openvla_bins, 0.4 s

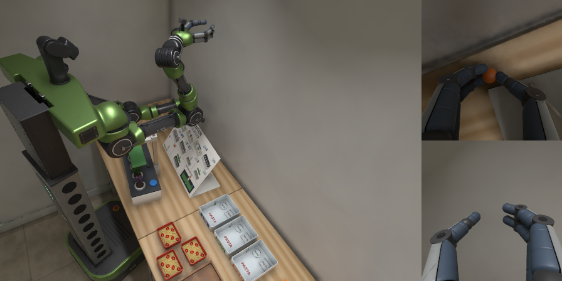R -15 -464 1051, 82 -48 29, 57 71 -42, 37, tips 0 -28 146, 12 26 147, -12 26 147. L -100 -33 1701, 16 67 72, 10 72 -69, 13, tips 0 14 143, 12 -15 146, -12 -17 146. Base. Camera 1221, 11 -70 -71

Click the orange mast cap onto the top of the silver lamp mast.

128 128 128 128 128 128 74 128 128 128 128 128 128 128 128 128 109 93 130 128 128 128 1 128 133 132 128 124 131 128 124 131 128 128 128
